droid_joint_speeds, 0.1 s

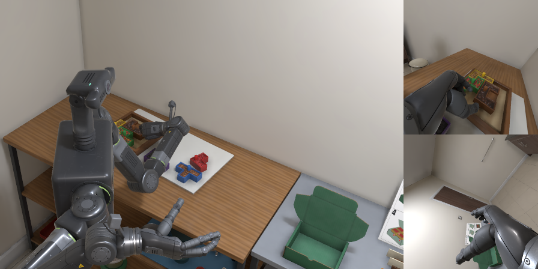R joints 97 130 -51 131 106 -36 115, 268 -434 635, 79 60 16, 62 -76 -20, 96, tips 15 -12 123, 21 106 124, 4 106 125, -13 107 122, -28 104 102. L joints 28 -3 53 94 -85 -94 133, 216 606 120, -10 75 -65, 99 11 -3, 18, tips 15 -24 125, 15 -70 125, 6 -44 74, -10 -41 66, -22 -39 59. Torso joints 379. Base. Camera 106 -1195 1474, 16 78 -61, 99 -14 7

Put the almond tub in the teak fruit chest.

[0.00, -0.01, 0.01, -0.01, 0.00, 0.00, 0.00, 0.00, 0.000, 0.000, 0.000, 0.000, 0.000, 0.000, 0.000, 0.000, 0.000, 0.000, 0.000, 0.000, 0.000, 0.000, 0.000, -0.54, -0.13, -0.73, 0.47, 0.40, -0.14, -0.33, 0.81, 0.000, 0.000, 0.000, 0.000, 0.000, 0.000, 0.000, 0.000, 0.000, 0.000, 0.000, 0.000, 0.000, 0.000, 0.000, -0.002, 0.000, 0.000, 0.00]
